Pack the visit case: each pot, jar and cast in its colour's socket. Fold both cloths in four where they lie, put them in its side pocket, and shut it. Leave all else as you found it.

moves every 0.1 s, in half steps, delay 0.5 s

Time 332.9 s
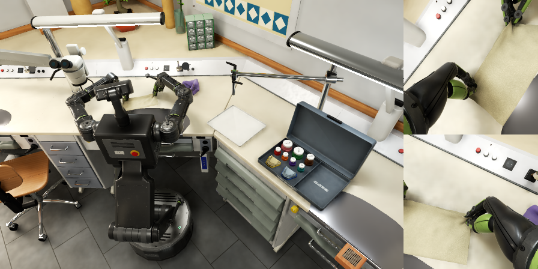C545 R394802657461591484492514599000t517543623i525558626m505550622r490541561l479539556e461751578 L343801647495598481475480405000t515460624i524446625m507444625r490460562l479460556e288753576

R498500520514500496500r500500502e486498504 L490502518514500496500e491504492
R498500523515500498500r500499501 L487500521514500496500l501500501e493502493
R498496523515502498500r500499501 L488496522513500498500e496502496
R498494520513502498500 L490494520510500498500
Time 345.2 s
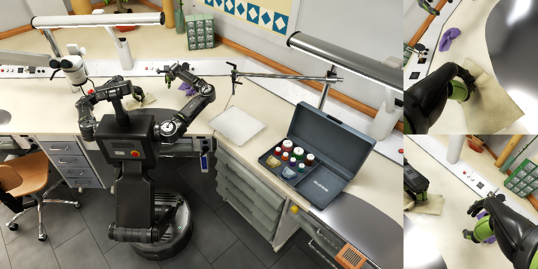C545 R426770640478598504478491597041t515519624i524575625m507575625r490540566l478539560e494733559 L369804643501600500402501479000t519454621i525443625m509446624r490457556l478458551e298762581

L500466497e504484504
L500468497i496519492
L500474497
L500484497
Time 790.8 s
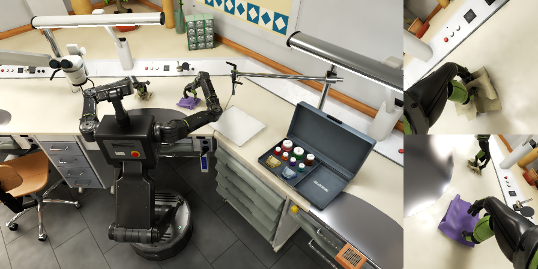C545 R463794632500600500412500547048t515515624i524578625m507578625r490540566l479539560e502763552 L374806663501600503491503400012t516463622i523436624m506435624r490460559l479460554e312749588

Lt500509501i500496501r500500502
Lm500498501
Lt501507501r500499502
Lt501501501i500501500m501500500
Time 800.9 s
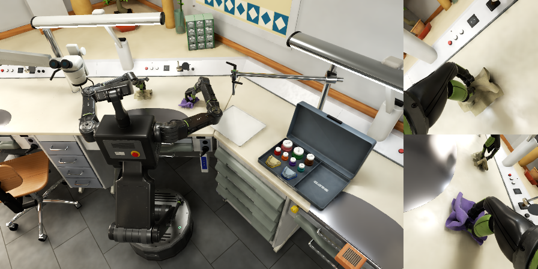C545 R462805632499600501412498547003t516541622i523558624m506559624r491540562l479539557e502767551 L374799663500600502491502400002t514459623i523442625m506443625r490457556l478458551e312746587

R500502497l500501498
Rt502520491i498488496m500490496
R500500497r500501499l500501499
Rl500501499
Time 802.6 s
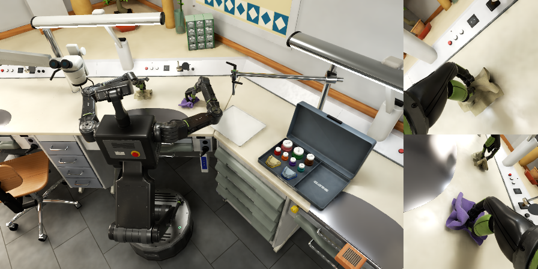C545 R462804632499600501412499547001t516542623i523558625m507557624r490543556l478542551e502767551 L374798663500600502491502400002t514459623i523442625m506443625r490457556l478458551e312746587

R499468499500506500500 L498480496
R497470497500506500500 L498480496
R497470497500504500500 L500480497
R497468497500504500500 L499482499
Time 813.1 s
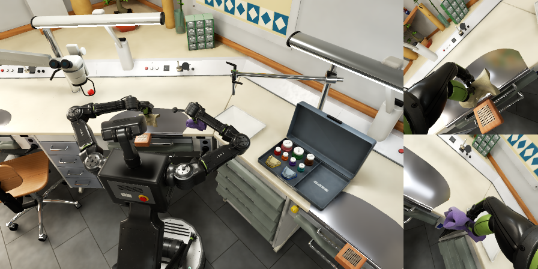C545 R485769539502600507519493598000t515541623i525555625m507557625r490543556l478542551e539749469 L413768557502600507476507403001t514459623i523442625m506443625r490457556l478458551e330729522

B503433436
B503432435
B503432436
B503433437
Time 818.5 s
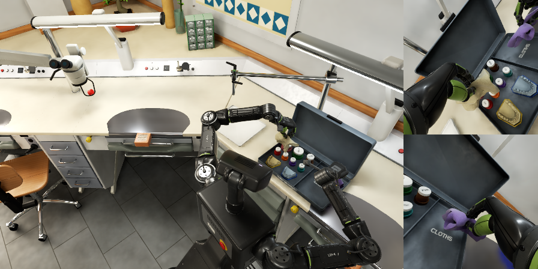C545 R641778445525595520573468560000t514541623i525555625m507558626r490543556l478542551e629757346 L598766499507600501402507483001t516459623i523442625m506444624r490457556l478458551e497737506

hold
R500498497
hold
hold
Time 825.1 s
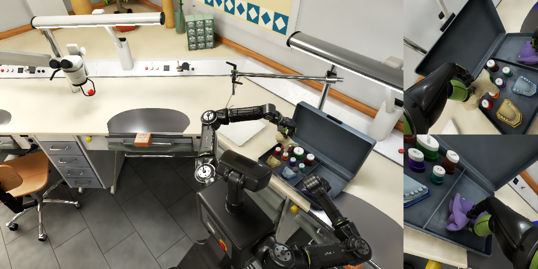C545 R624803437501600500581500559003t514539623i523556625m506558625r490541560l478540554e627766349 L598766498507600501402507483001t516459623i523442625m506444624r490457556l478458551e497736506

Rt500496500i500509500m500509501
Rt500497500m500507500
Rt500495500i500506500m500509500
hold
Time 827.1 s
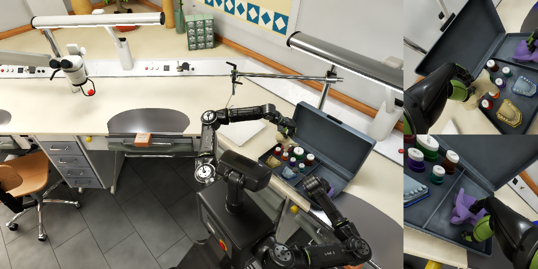C545 R624803437502600500581499559049t515515624i523578625m506581625r490540566l478539559e627766349 L598766498507600501402507483001t516459623i523442625m506444624r490457556l478458551e497736506

R506474500t500508499i500496500m500495499r500500499
R507480501t500503500i500496500m500496500r500500501
R510488501t500503500i500498500r501500500
R511498502t501511498i500494499m500494499r500500498l501501498
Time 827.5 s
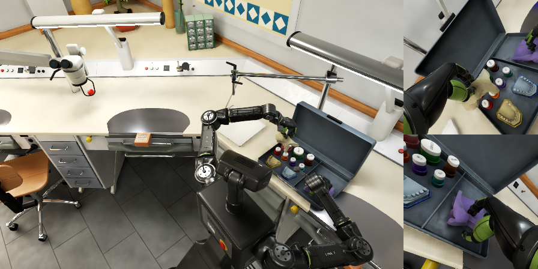C545 R625799437501600501578499563048t516515624i523578625m506580626r490540566l478539559e628764348 L598766498507600501402507483001t516459623i523442625m506444624r490457556l478458551e497736506

R510502504t500503500i500496500m500495500r499500500l501500500
R510504504t500502500i500496500r500500501l500500501
R513502504t499500501i500497501m500497501
R511502502t500501500i500499500m500499500
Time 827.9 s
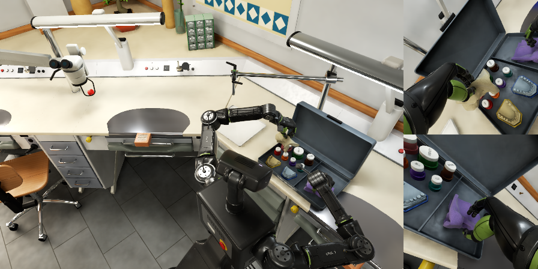C545 R627795438501600501578499563037t515522624i523573625m506574625r490540566l478539559e628762349 L598766498507600501402507483001t516459623i523442625m506444624r490457556l478458551e497736506

R507500501t500510498i500495499m500495499r500500498l500500498
Rt500503499i500497499m500498499r500500499l501500500
Rt501509498i500494499m500495499r500500498l501500498
Rt500499500i500501500m500499500r500500501l500500501
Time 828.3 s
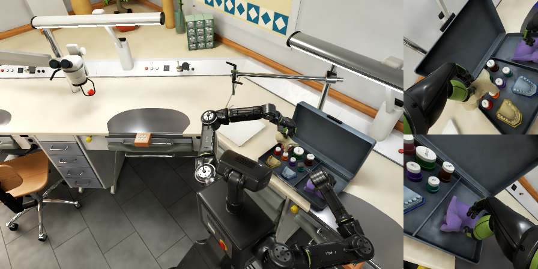C545 R630795439501600501578499563027t516527624i523568625m506569625r490540566l479539559e628762349 L598766498507600501402507483001t516459623i523442625m506444624r490457556l478458551e497736506

Rt500502500i500499500m500499500r499500500l500500499
R497506495t500498501i500501500l500500501
R495514493t499496502i500502501m500502501r500500501
R495518493t499493502i500504501m500503501
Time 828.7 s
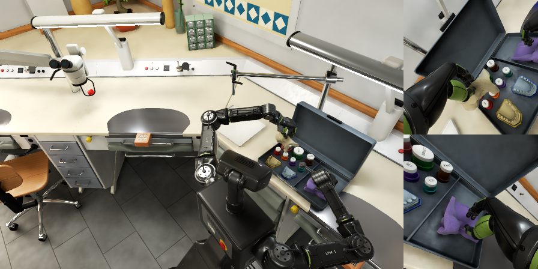C545 R631796440501600501577499563017t515532623i523564625m506565624r490540565l479539559e628763349 L598766498507600501402507483001t516459623i523442625m506444624r490457556l478458551e497736506

R497516495
R498514496t500496500
R498512496i500501500m500501500e500500500
R498510496
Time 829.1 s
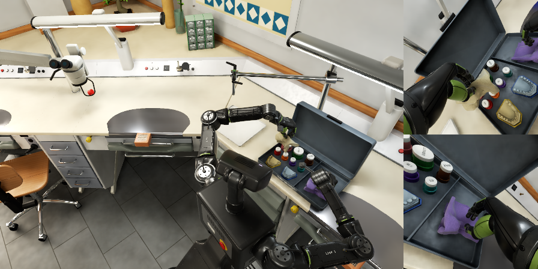C545 R631797440501600501577499563015t516533623i523563624m506564624r490540565l479539559e628763349 L598766498507600501402507483001t516459623i523442625m506444624r490457556l478458551e497736506

R500508497t500499500i500501500m500501500
R499510499
R499510499
R498506496
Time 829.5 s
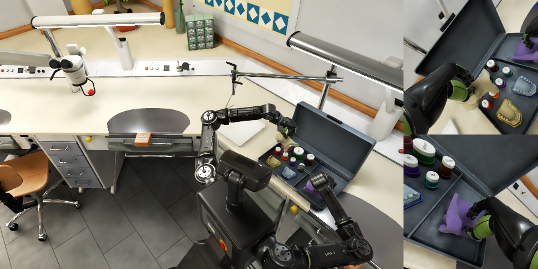C545 R630801439501600501578499563025t515527625i523567625m506567625r490540566l479539559e627765348 L598766498507600501402507483001t516459623i523442625m506444624r490457556l478458551e497736506

R498502496
hold
Rt500499500
Rt500498500i501501500m500501500
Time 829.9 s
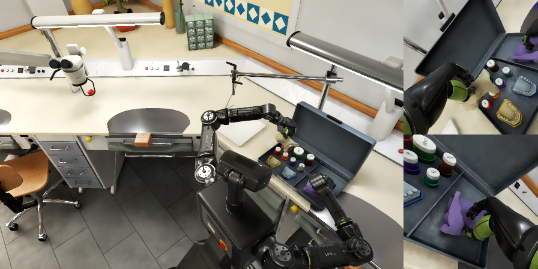C545 R630803439501600501578499563027t515526624i523568625m506568625r490540566l479539559e627766348 L598766498507600501402507483001t516459623i523442625m506444624r490457556l478458551e497736506

R497502495i501502500
R491502492t500497500i501503500m500502500
R490502491
R491502489t500495500i500503500m501503500
R491500489
R490500491i499502500
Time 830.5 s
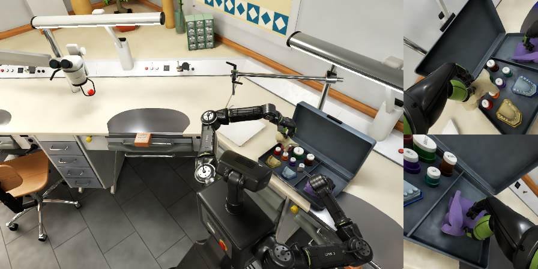C545 R630803439501600501578499563027t515526624i524568625m506568625r490540566l479539559e627766347 L598766498507600501402507483001t516459623i523442625m506444624r490457556l478458551e497736506

R490500491t500500501
R491500489t500501500m500501500
R491500489
R491500492t500499500m499500500
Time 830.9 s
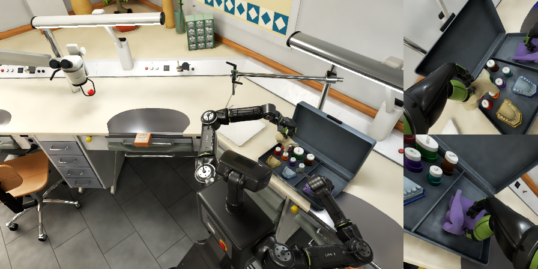C545 R628803437501600501577498563035t515522624i524572625m507572625r490540566l479539559e627766347 L598766498507600501402507483001t516459623i523442625m506444624r490457556l478458551e497736506

R491500492
R491500492
R493500493
hold
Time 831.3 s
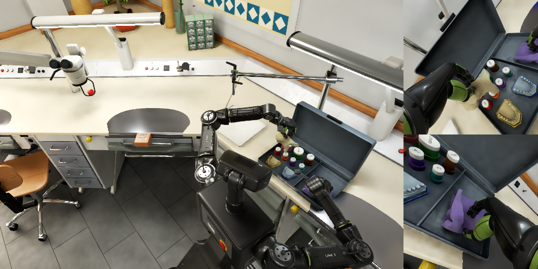C545 R626803436501600501578498563035t515522624i523573625m507573625r490540566l479539559e627767346 L598766498507600501402507483001t516459623i523442625m506444624r490457556l478458551e497736506

Rm500500501
hold
R500498497i501499500
R500490497
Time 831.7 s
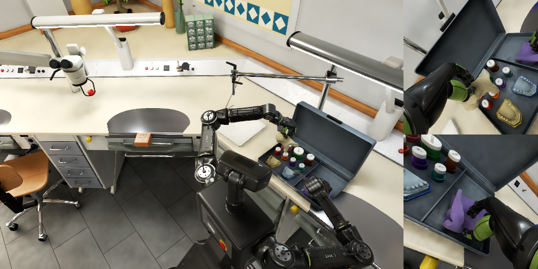C545 R625804435501600501578498563037t515521624i523573625m506573625r490540566l479539559e627767345 L598766498507600501402507483001t516459623i523442625m506444624r490457556l478458551e497736506

R501478499
R503468500
R501466501t500501500i499500500m500499499
R500464503
R500464503m500499500
R497470506t500501500i500499500
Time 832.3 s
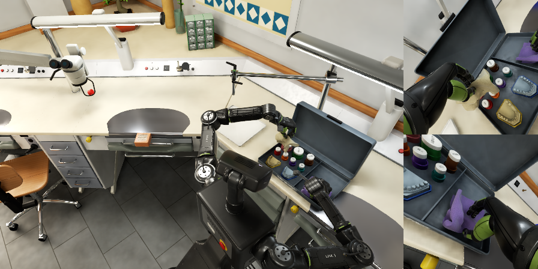C545 R625802435501600501578499563036t515521624i524572625m506573626r490540566l479539559e628766345 L598766498507600501402507483001t516459623i523442625m506444624r490457556l478458551e497736506

R493478510i501500500
R488488516t500506499i500498500m500498499r500500499e498484523
R484496521t500501500i500501500m500499500r499500500e497490524
R483500522t500504499i499498499m500497499r500500499
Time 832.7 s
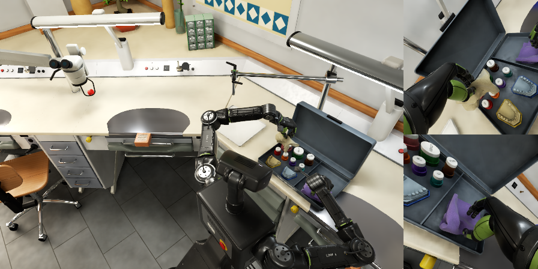C545 R625795436501600501578499563035t515522624i523572625m506572625r490540566l479539559e628763347 L598766498507600501402507483001t516459623i523442625m506444624r490457556l478458551e497736506

R483504519t500498500i500499500m501500500r500500501
R488510511
R493514505m500501501
R496516502
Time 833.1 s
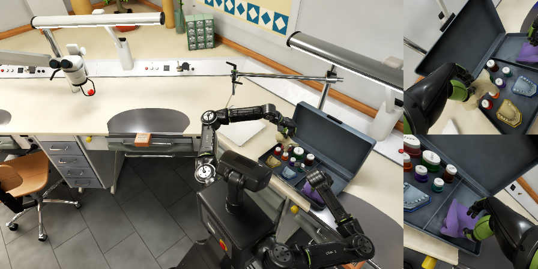C545 R623792439501600501578499563031t515525624i524571625m506570625r490540566l479539559e628760351 L598766498507600501402507483001t516459623i523442625m506444624r490457556l478458551e497737506

R493518502
R493518502
R493516502
R494514500
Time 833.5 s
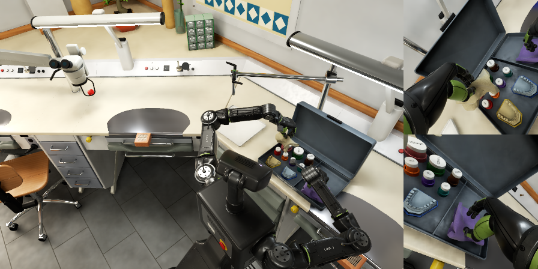C545 R620794443501600500578499563031t515524624i524570625m507570625r490540566l479539559e627761355 L598766499507600501402507483001t516459623i523442625m506444624r490457556l478458551e497736506

R494514500t500499500i500501500m500501499
R497514500
R497512500m500501500
R497512500
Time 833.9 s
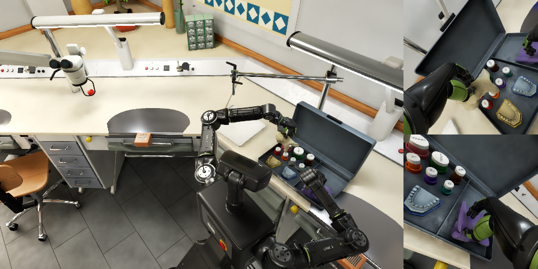C545 R619798444501600500578499563032t515523624i524570625m506570626r490540567l479539559e626764356 L598766498507600501402507483001t516459623i523442625m506444624r490457556l478458551e497736506

R497512500
R499508499
hold
Rt500499501
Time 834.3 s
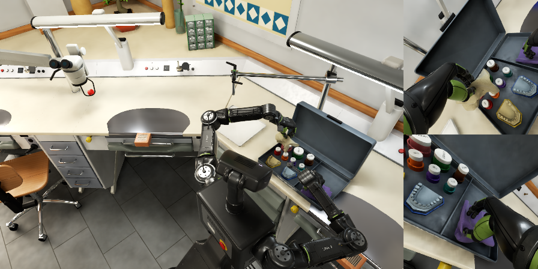C545 R619801444501600501578499563033t515523624i524571625m506571625r490540567l479539559e626766356 L598766498507600501402507483001t516459623i523442625m506444624r490457556l478458551e497736506

hold
Rt501499501
hold
R498494496t501499500
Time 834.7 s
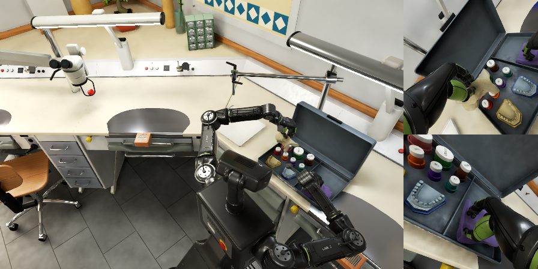C545 R618803445501600501577499563034t515523624i524571625m506571625r490540567l479539559e625767356 L598766498507600501402507483001t516459623i523442625m506444624r490457556l478458551e497736506

R498488496
R500478497
R501468496i500501500m500501500
R507458490501498499500
R513452485501496499500i500501500
R517450481501496499500e510470480
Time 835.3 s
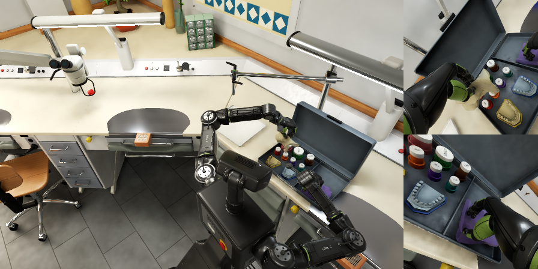C545 R618802445501600501578499563034t515522625i524571625m506571625r490540567l479539559e625766356 L598766498507600501402507483001t516459623i523442625m506444624r490457556l478458551e497736506

R519448479501496499500t500499500i500501500m500501500
R519448479501496499500
R518450476501494499500i500501500m500501500 L500498494
R528460466501492499500t500499500 L505498488500498500500
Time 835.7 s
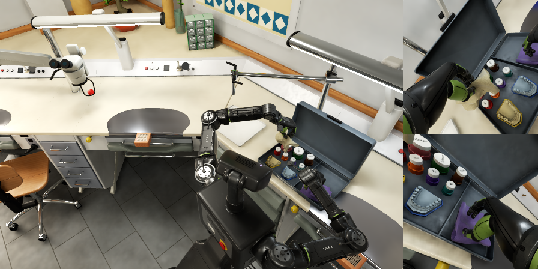C545 R620795443502600501577498564036t515522625i524572625m506572625r490540567l479539559e626762355 L598766498507600501402507483001t516459623i523442625m506444624r490457556l478458551e497736506

R536472454501490499500t500499500i500501500m500501500 L510498480499494501500
R541478448501490499500 L518498465499490504500
R542482447500488500500t500498500i500501500m500501500 L524500455500486506500
R542482447500488500500t500499500 L527502452500486506500
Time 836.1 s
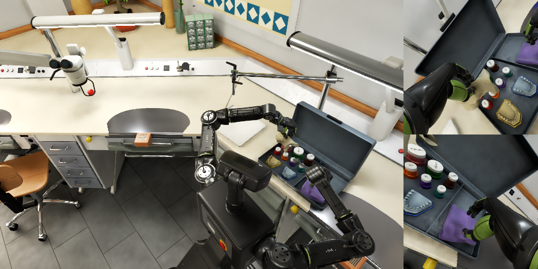C545 R624784439503600502574496567037t515521625i524573625m506573625r490540567l479539559e628757350 L598766498507600501402507483001t516459623i523442625m506444624r490457556l478458551e497736506

R544482445503488500500t500498500i500501500m500501500 L527502452497486506500
R544482445501488499500t500499500 L526500450497486506500
R542480447501488499500t500499500i500501500m500501500e494490444 L524500452499484504500
R541480448500488500500 L526500453499484504500
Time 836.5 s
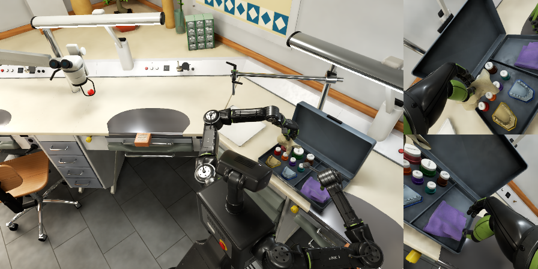C545 R632779429503600503569496573039t515520625i524574625m506574626r490540567l479539559e630756338 L602767492504600501403505476001t516459623i523442625m506444624r490457556l478458551e503735505

R542480447501488499500t500499500i500501500m500501500 L526500453497486506500e550480477
R542482447501488499500i500501500 L526502453497486506500
R542482447500488500500t500498500i500501500m500501500 L526502453499486504500
R541480448500488500500i500501500 L526500453499486504500
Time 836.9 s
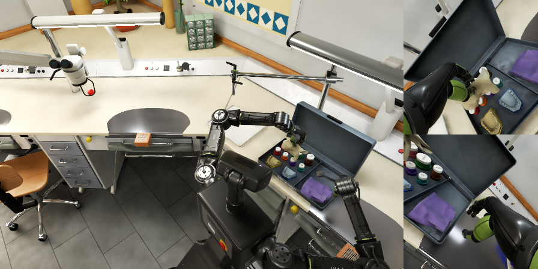C545 R642776418503600504562495579042t515518625i524575625m506575626r490540567l479539559e629755324 L608767482500600500406500465001t515459623i523442625m506444624r490457556l478458551e513732502

R541482448501488499500i500501500m500501500 L524500455497486506500
R541482448501488499500i500501500 L523504459497488506500
R540482450501490499500 L522506463496490504500
R529484462500492500500 L521508468495492506500
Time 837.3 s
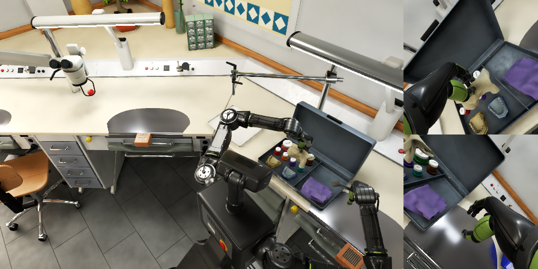C545 R651772407503600505554494584044t515518625i524576625m506576626r490540567l479539559e627754314 L613768472496600498411496455001t515459623i523442625m506444624r490457556l478458551e524728496

R516490476500494500500 L521510470493494507500
R505494491 L521510470493494507500e535498470
L520510472496494507500
L520508472496494507500
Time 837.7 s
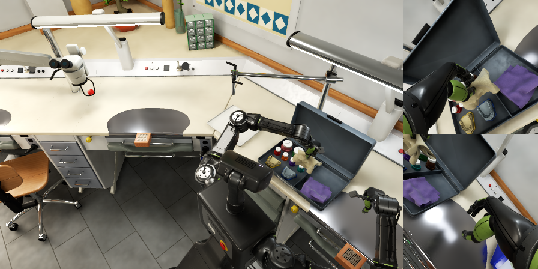C545 R661768396504600506546493588046t515517625i524577625m507577626r490540567l479539559e624753306 L619769463493600495415491447001t515459623i523442625m506444624r490457556l478458551e534727490

L521508470495494506500
L520510469495494506500
L518512471495494506500
L520510472493494507500
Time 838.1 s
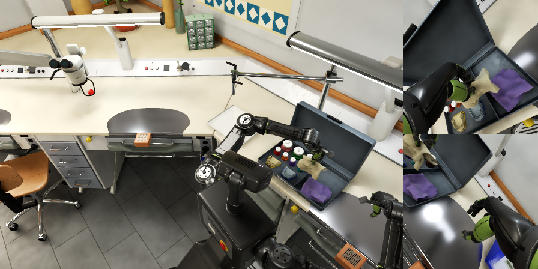C545 R663767393503600507544493590046t515516625i524577625m507577626r490540567l479539559e624754305 L624772456487599491419484444001t515459623i523442625m506444624r490457556l478458551e542727484

L520508472493496507500
L514506478496496504500
L508504488
L501500496500498500500
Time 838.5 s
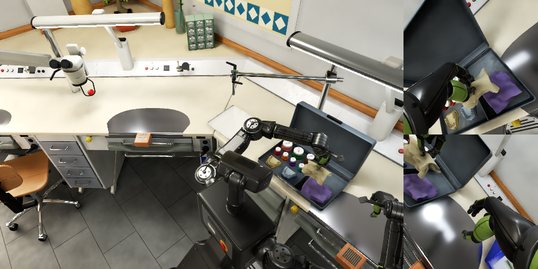C545 R663767393503600506544493589046t515516625i524577625m507577626r490540567l479539559e624754305 L629774450482598486422478441001t515459623i523442625m506444624r490457556l478458551e549728477

hold
L496498502500500500500
hold
hold
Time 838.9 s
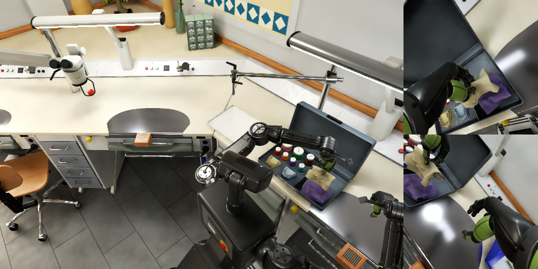C545 R664767392503600506544493589046t515516625i524577625m507577626r490540567l479539559e624753305 L633776445479596483425473439001t515459623i523442625m506444624r490457556l478458551e554730472

hold
L496496502
R496498502 L495496503
hold
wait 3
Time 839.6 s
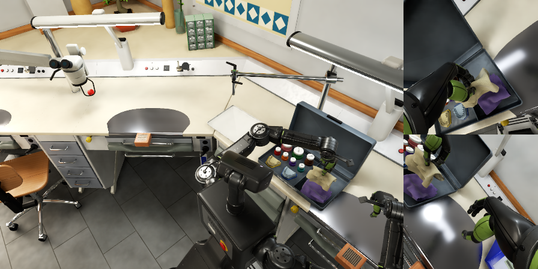C545 R663767393503600507544493589046t515516625i524577625m507577626r490540567l479539559e624753305 L633776445479596483425473439001t515459623i523442625m506444624r490457556l478458551e554730471

L499504501499500501500
L502510504
L506518505499500501500
L507524507
L507528507499500501500
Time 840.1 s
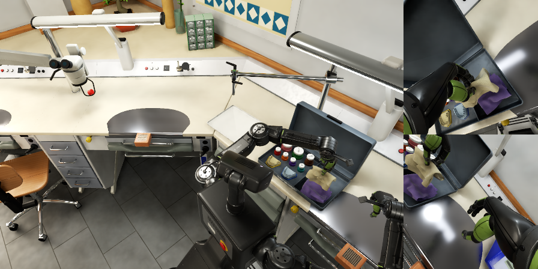C545 R663767393503600506544493589046t515516625i524577625m507577626r490540567l479539559e624754305 L632776445479596483425473439001t515459623i523442625m506444624r490457556l478458551e554730472

L507528507e509512492
R496496502 L509526505499500501500
L507524507499500501500
L507524507
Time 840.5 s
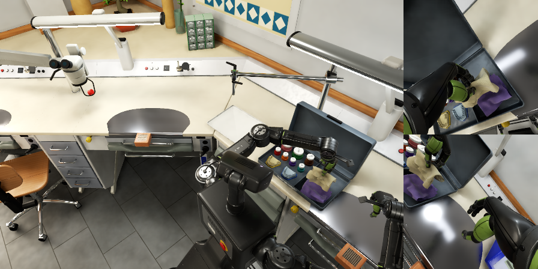C545 R663767393503600506544493589046t515516625i524577625m507577626r490540567l479539559e624754305 L634780446478596482426471439001t515459623i523442625m506444624r490457556l478458551e555732471

L508518509
L509516511501500499500
L509516511501500496500
L508516509501500496500
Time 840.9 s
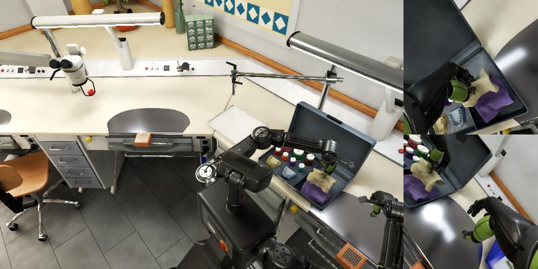C545 R663767393503600507544493589046t515516625i524577625m507577626r490540567l479539559e624753305 L636786447476595481426469440001t515459623i523442625m506444624r490457556l478458551e557735469

L506516511503500497500
L509516511
L510516509503500497500
L508514509507500493500
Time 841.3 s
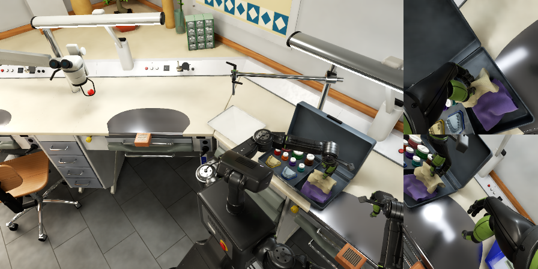C545 R663767393503600506544493589046t515516625i524577625m507577626r490540567l479539559e624753305 L639791449477596481426470440001t515459623i523442625m506444624r490457556l478458551e558738469

L506512508508498488500
L505510510509498487500
L506512508511500488500
L506512508511500488500
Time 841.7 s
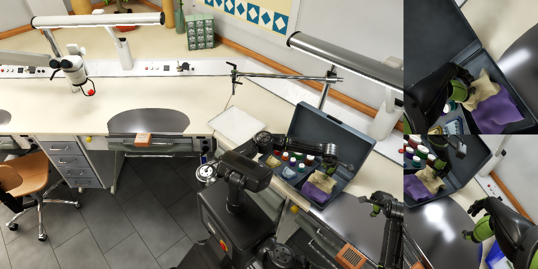C545 R663767393503600506544493589046t515516625i524577625m507577626r490540567l479539559e624753305 L642795451478596483425472439001t515459623i523442625m506444624r490457556l478458551e559741467

L505512507510500485500
L505510507512500484500e497498506
L502510504512500487500
L500506503509500490500
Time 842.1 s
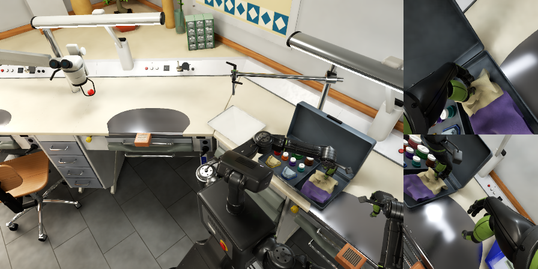C545 R663767393503600506544493589046t515516625i524577625m507577626r490540567l479539559e624753305 L644798453487599490424483438001t515459623i523442625m506444624r490457556l478458551e558742469

L500504503505500491500
hold
L496500502501500499500
hold
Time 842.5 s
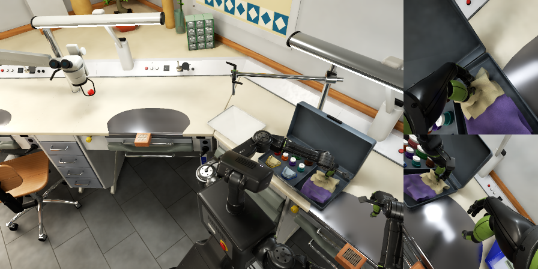C545 R663767393503600506544493589046t515516625i524577625m507577626r490540567l479539559e624753305 L646801455497600498423496437001t515459623i523442625m506444624r490457556l478458551e557742471

hold
L497500500
L499506501
L497508500
